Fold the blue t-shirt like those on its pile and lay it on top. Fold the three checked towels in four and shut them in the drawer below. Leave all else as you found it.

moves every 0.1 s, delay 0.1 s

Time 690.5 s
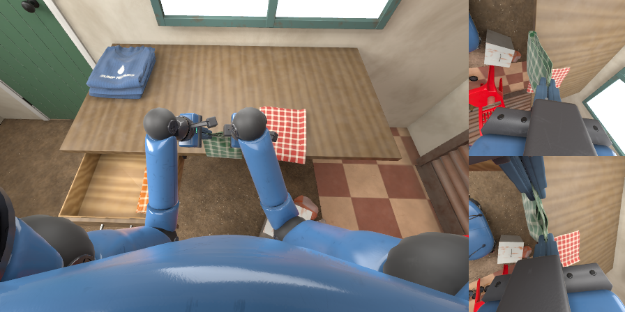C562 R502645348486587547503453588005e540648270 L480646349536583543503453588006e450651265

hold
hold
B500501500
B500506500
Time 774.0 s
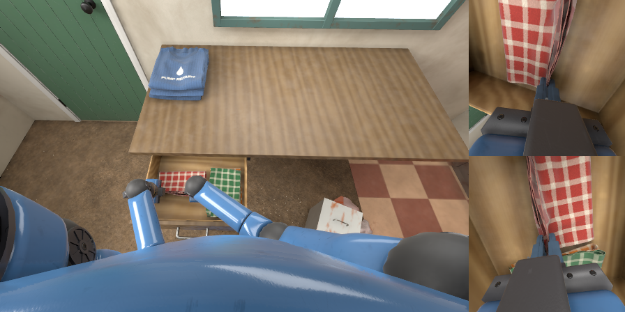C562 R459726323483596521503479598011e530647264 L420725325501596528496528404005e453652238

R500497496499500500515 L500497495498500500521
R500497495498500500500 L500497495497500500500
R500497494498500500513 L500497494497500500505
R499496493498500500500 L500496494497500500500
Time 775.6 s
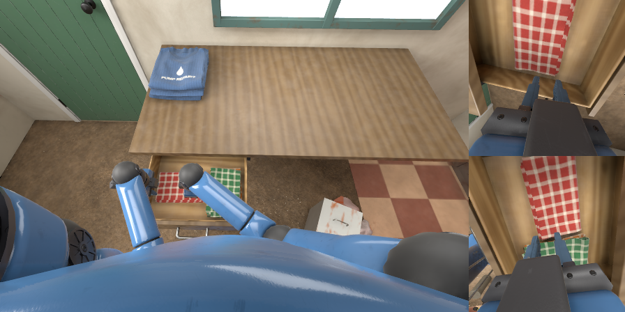C562 R459701321483598514503486599031e531647263 L420701323500599513497513401031e451652242

R500495503 L500495502
hold
hold
L500500500
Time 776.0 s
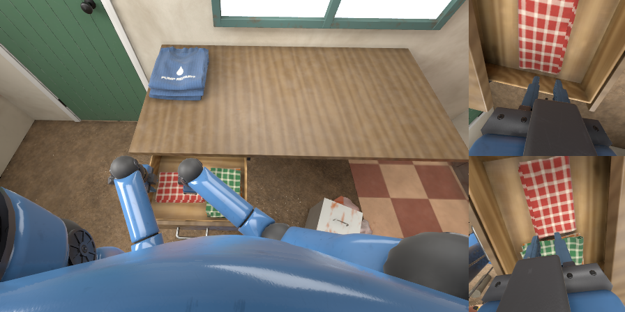C562 R459699322483598514503486599031e531647264 L420699323500599512497512401031e450653243

hold
R503499500500500500503 L500499500
R508498499 L501498498
R513496499500500500505 L503498497
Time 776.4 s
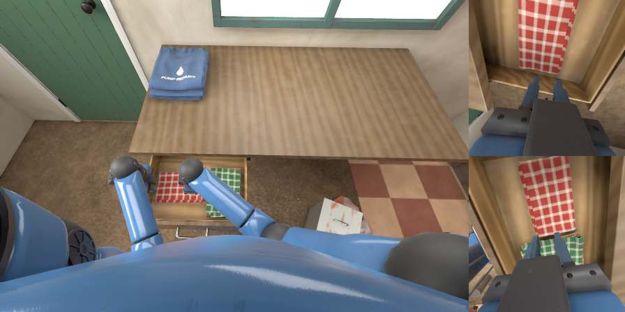C562 R460699322483598514503486599031e532648263 L420699323500599512496512401031e451653243

R515495500 L504497496
R516495500500500500503 L505497495501500500500
R519495499 L506498494
R520494500500500500503 L507498493
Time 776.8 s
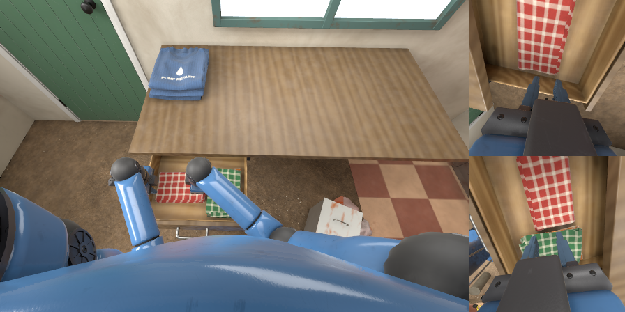C562 R468697322483598514503486599037e537649261 L422698321500599513496513401031e452652240

R522494500 L508497492
R524494499501500500503 L510498491501500500500
R526494498 L511499490
R528493498500500500503 L514500487501500500500
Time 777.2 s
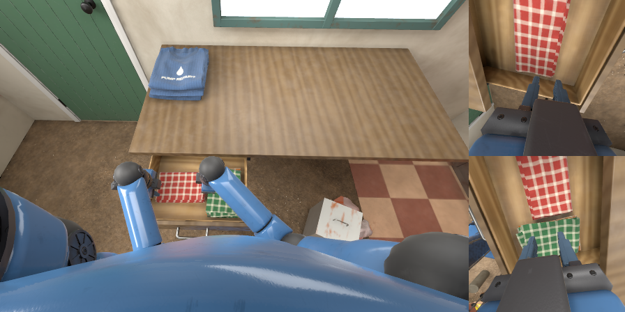C562 R478694321483597515503486599043e543651256 L426697317500599514496514401031e453651234

R530493499 L517500486502499500500
R532493498499503499505 L522500484
R534493498499508498500 L526500481501500500500
R538492498499511498506 L528501480502501500500
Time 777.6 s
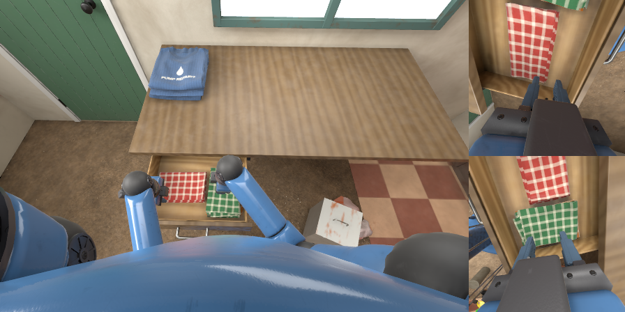C562 R492691320484598514508487599051e550652251 L435697310500599516497516401031e454649223

R541492497499512498500 L529502478502500499500
R544492497499513497506 L529501477502500499500
R545492496499514497500 L527501477502500500500
R546491496499514497506 L524502477502500500500
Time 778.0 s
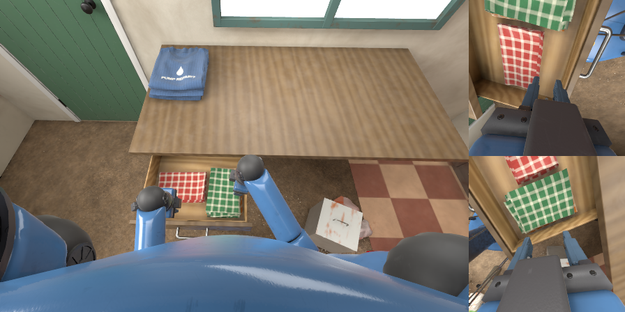C562 R511687319490598515527488596063e555653244 L447698300500598519497519402031e448643209

R546492497499513497500 L520503478502500499500
R545492497499513497506 L516503478502500499500
R544492496499514497500 L513504477503500500500
R542493496499514498505 L511506476503500500500
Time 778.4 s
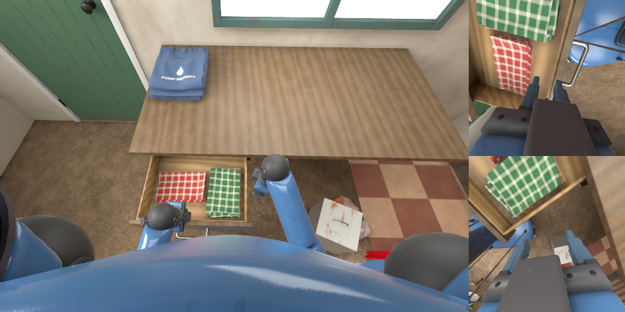C562 R531684317497599515545488588075e558652237 L455700290500597523497523403031e435637199

R538494497499513498500 L510507476503500499500
R535494498499513498503 L508507478
R531494498499514500500 L506508480502500500500
R529495498500514501503 L505509484503500500500
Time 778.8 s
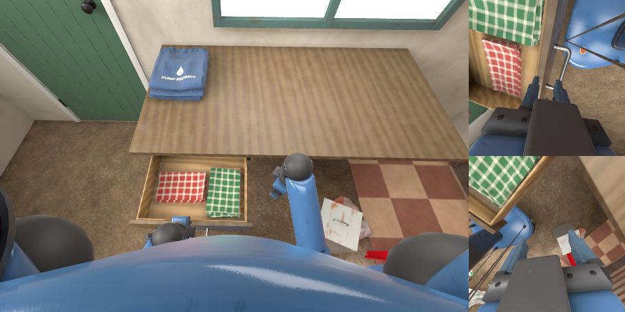C562 R547681316500599514563489577083e557652234 L459703280500596527497527404031e414630200

R527495498500514501500 L503509489503500500500
R525495497500513501500 L502509493502500499500
R523496497500512501500 L500509494502500499500
R522497497500512501504 L500510496502500500500
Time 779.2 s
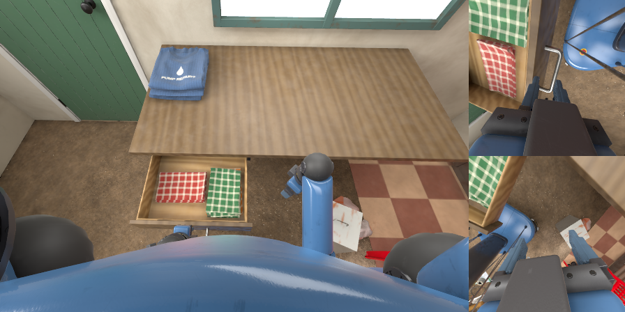C562 R558679314501599514577491563086e555652233 L459707276501595531498531405031e400628209

R520496498500511501500 L500510497
R517496499500510501500 L500510498502500500500
R515497499500509501500 L500510498
R513498498500508501504 L500510499501501500500
